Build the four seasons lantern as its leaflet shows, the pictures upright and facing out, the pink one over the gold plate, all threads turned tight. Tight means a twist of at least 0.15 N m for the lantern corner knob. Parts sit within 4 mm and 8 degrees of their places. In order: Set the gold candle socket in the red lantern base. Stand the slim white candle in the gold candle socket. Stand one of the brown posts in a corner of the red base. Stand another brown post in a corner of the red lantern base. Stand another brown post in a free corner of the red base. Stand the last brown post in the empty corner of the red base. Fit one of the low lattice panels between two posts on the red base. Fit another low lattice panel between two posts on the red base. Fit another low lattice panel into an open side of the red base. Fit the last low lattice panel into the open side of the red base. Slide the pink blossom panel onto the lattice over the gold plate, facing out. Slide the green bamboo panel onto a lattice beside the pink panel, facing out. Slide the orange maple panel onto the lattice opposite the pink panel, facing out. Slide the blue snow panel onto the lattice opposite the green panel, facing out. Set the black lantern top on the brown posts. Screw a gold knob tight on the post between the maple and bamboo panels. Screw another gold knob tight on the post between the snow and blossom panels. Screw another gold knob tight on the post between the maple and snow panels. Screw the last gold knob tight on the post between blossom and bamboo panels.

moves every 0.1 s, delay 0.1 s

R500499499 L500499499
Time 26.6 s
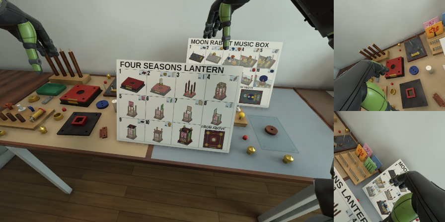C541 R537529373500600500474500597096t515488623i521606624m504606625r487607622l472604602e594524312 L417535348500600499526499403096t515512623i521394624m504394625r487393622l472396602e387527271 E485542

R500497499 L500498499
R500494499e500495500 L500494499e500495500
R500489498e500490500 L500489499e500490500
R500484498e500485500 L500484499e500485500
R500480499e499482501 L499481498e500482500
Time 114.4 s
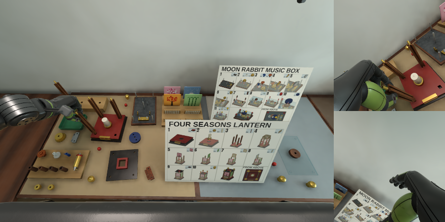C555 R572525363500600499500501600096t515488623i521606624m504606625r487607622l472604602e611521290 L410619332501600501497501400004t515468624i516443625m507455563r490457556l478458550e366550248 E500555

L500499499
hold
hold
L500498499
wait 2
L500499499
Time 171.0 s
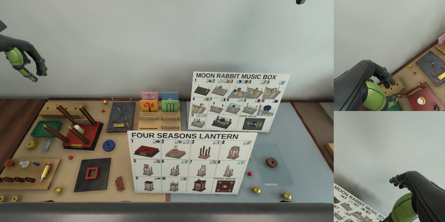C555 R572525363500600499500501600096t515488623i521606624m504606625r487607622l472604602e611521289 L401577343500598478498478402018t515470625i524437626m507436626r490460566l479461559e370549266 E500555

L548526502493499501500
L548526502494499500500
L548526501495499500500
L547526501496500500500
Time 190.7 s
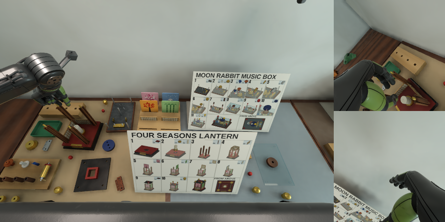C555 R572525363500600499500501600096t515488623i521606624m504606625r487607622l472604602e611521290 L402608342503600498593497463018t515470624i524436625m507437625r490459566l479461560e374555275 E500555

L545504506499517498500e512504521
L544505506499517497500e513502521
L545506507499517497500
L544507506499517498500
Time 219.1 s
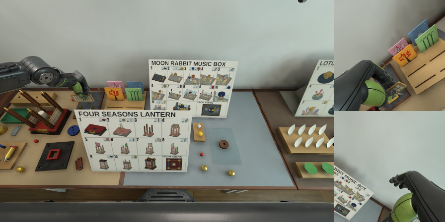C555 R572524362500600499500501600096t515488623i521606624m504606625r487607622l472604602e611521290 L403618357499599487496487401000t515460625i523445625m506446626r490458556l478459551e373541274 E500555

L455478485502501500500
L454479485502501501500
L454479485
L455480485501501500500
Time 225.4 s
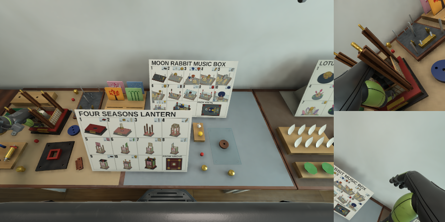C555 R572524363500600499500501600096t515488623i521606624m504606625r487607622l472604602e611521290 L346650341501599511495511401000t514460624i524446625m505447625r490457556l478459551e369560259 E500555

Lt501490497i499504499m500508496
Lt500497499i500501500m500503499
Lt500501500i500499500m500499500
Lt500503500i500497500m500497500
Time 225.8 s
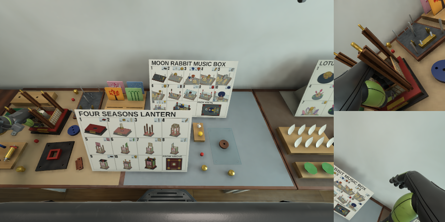C555 R572525363500600499500501600096t515488623i521606624m504606625r487607622l472604602e611521290 L347650341501599511495511401001t513462625i524446625m505446625r490457556l478459551e369560259 E500555

Lt500504500i500495500m500495500
Lt501507499i500493500m500491500r500502503l500501501
Lm501492500r500501503l501502505
Lt501503500m501496500r500502506l500501504
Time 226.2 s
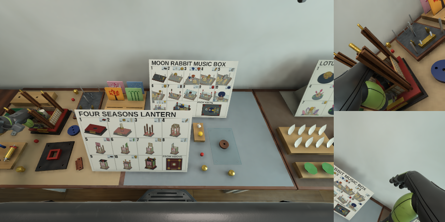C555 R572525363500600499500501600096t515488623i521606624m504606625r487607622l472604602e611521290 L347651341501599510495510401015t514468624i524439625m505437625r490458558l478460553e369560259 E500555

Lm501500500r500500504
L501498499r500500504l500500502
Lr500500502
Lr500500502l501500502
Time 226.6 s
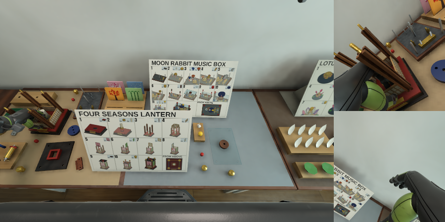C555 R572525363500600499500501600096t515488623i521606624m504606625r487607622l472604602e611521290 L347650341501599510495510401016t515469625i524438625m506437625r490459564l478460557e369560259 E500555

Lr500500502
Ll500500502
L501495499r500501501
L501481499r500501501e497492492
L501466499l501501501e495485484
L501458499
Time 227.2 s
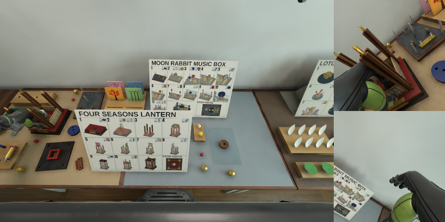C555 R572525362500600499500501600096t515488623i521606624m504606625r487607622l472604602e611521290 L347646341501599510495510401016t515469625i524438625m506437625r490460566l478460559e368557255 E500555

L501458499
L501458499
L501458499
L501458499
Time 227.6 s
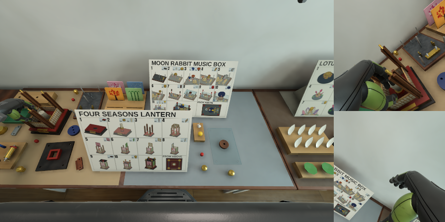C555 R572525363500600499500501600096t515488623i521606624m504606625r487607622l472604602e611521290 L347629341501599510495510401016t515469625i524438625m506437625r490460566l479461560e366550248 E500555

L502460500t500502500i500498500m500498500
L507465504
L515471509499500499500
L526480518
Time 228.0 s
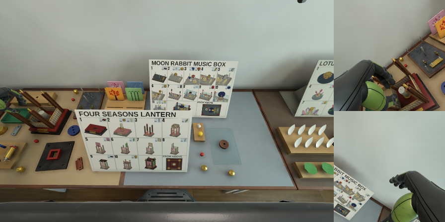C555 R572525363500600499500501600096t515488623i521606624m504606625r487607622l472604602e611521290 L349613342501599510495510401020t514471625i524436625m506436625r490460566l479461560e366548245 E500555

L535489526498499500500
L540497530
L541502530499500500500
L541505530499500500500
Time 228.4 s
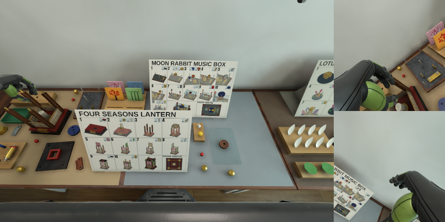C555 R572525363500600499500501600096t515488623i521606624m504606625r487607622l472604602e611521290 L363610353501600507496507400020t514471625i524436625m506436625r490460566l479461560e367550254 E500555

L541507530499499500500
L540509529499499500500e510505536
L540510528499500500500e512504537
L539511529499500501500
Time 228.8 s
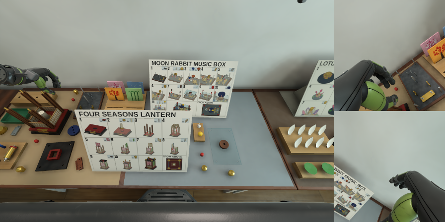C555 R572525362500600499500501600096t515488623i521606624m504606625r487607622l472604602e611521290 L380614367501600505497505400020t514471625i524436625m506436625r490460566l479461560e371553268 E500555

L540512529499499501500
L540511529499499500500
L539512529499500500500
L539512529499500500500
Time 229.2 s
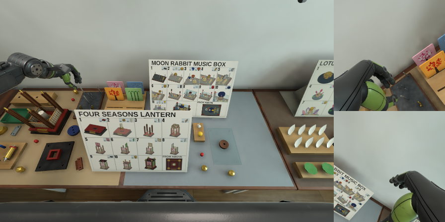C555 R572525362500600499500501600096t515488623i521606624m504606625r487607622l472604602e611521289 L394619378501600503497503400020t514471625i524436625m506436625r490460566l479461560e377555280 E500555

L539512528499499500500
L539512528499499500500e533508537
L537512527499500501500e535506534
L533509524499500501500
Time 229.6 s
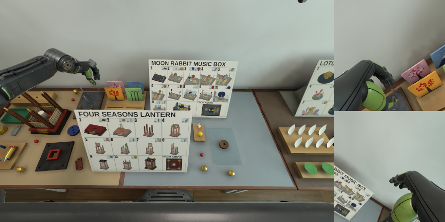C555 R572525362500600499500501600096t515488623i521606624m504606625r487607622l472604602e611521289 L412625392501600501498501400020t514471625i524436625m506436625r490460566l479461560e392560298 E500555

L528509520
L523508516500499500500
L518507512
L510503507
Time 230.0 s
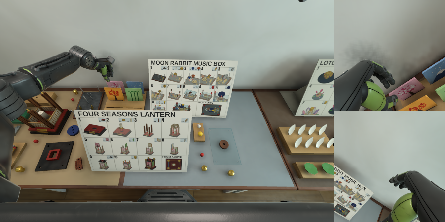C555 R572524362500600499500501600096t515488623i521606624m504606625r487607622l472604602e611521289 L424629401500600499499499400020t514471625i524436625m506436625r490460566l479461560e404562306 E500555

hold
hold
hold
hold
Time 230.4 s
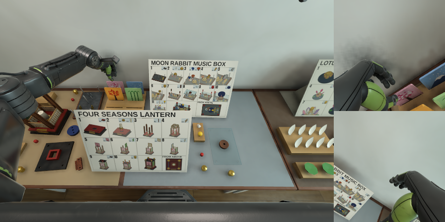C555 R572524362500600499500501600096t515488623i521606624m504606625r487607622l472604602e611521289 L425630402500600500499500400020t514471625i524436625m506436625r490460566l479461560e405563307 E500555

hold
L499500498
hold
L499499498
hold
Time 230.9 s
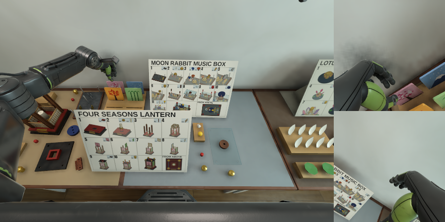C555 R572524362500600499500501600096t515488623i521606624m504606625r487607622l472604602e611521289 L425630402500600500499500400020t514471625i524436625m506436625r490460566l479461560e405563307 E500555

hold
L500508499
L500517500499500500500
L501522500
L501518500
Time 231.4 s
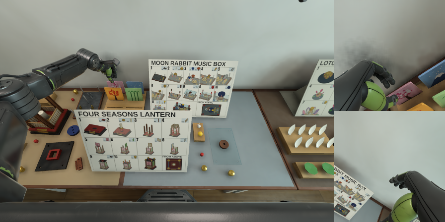C555 R572524362500600499500501600096t515488623i521606624m504606625r487607622l472604602e611521289 L425635403500600499499499400020t514471625i524436625m506436625r490460566l479461560e408566308 E500555

L500511498
hold
hold
Lt501494500i500505500m500505500
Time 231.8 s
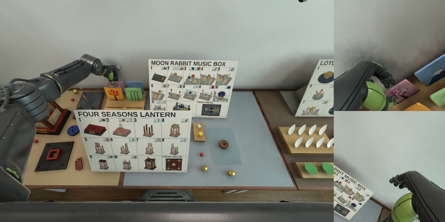C555 R572524362500600499500501600096t515488623i521606624m504606625r487607622l472604602e611521289 L425640403500600499499499400020t514471625i524436625m506436625r490460566l479461560e409568308 E500555

hold
Lt500494500i500505500m500505500
Lt500495500i500505500m500505500
Lt500495500i500505500m500505500
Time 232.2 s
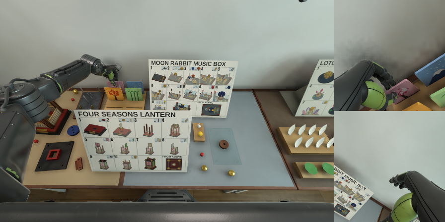C555 R572524362500600499500501600096t515488623i521606624m504606625r487607622l472604602e611521289 L425640403500600499499499400010t515465625i524441625m506440625r490460566l479461560e409568308 E500555

Lt500495500i500505500m500505500
Lt500495500i500506500m500505500
Lt500497499i499502499m500501499
Lt501491497i499503498m499503498r500500498l500499498
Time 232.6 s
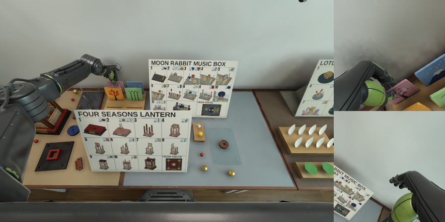C555 R572524362500600499500501600096t515488623i521606624m504606625r487607622l472604602e611521289 L425640403500600499499499400001t515462626i524446626m507446626r490460566l479461560e409568308 E500555

Lt502485494i498505497m499505497r500500497l501500497
Lt502485494i498507497m499506497r500500497l501500497
L500494498i498508497m500508496r500500497l501500497
L500488498r500500497
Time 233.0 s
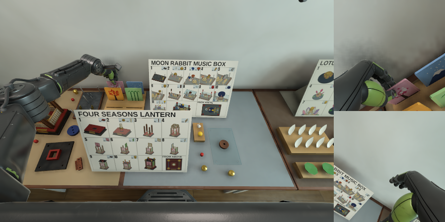C555 R572524362500600499500501600096t515488623i521606624m504606625r487607622l472604602e611521289 L425640403500600499499499400000t515460624i523446625m506445625r490460563l479461557e409568308 E500555

L500485499r500500497l500500498
L500486499m499507497r500500497l500500498
L499491498
Lr500499497l500499498
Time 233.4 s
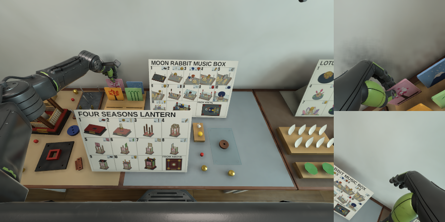C555 R572524362500600499500501600096t515488623i521606624m504606625r487607622l472604602e611521289 L425635403500600499499499400000t515460624i523446625m507446625r490460560l479461554e407566307 E500555

hold
hold
L500483498r500499499l500499499
L498467497500501500500e491482499
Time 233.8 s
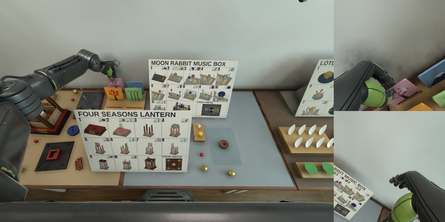C555 R572524362500600499500501600096t515488623i521606624m504606625r487607622l472604602e611521289 L425634402500600498499498400000t515460624i523446625m506446625r490459557l479460552e406564307 E500555

L494456495501501500500e485476496
L491452491t501486495r499499499l500499499
L486451488
L481452485500501500500
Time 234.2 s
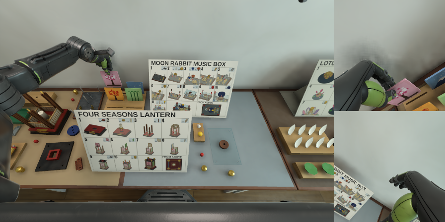C555 R572525362500600499500501600096t515488623i521606624m504606625r487607622l472604602e611521289 L422616400500600500498500400000t515460624i523446625m506446625r490458556l478458551e397554303 E500555

L476457481
L472461477500501499500
L467466474
L464471472500501500500e475488473
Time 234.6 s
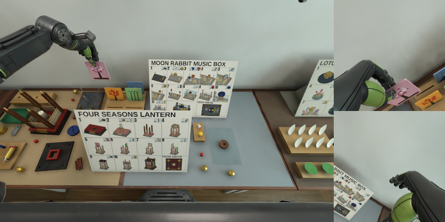C555 R572525362500600499500501600096t515488623i521606624m504606625r487607622l472604602e611521289 L411598392500600500497500400000t515460624i523446625m506446625r490458556l478458551e386548293 E500555

L463477471e478491471
L461481470e478495468
L460486469500500500500e480498467
L459487468501501500500
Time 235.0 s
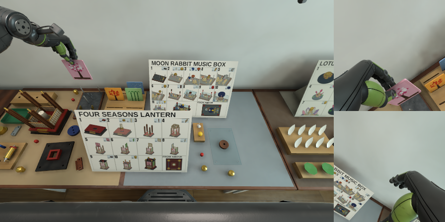C555 R572525362500600499500501600096t515488623i521606624m504606625r487607622l472604602e611521289 L397590382500600500496500400000t515460624i523446625m506446625r490458556l478458551e378546283 E500555

L458492468
L458493468
L459494468500501499500
L459494468
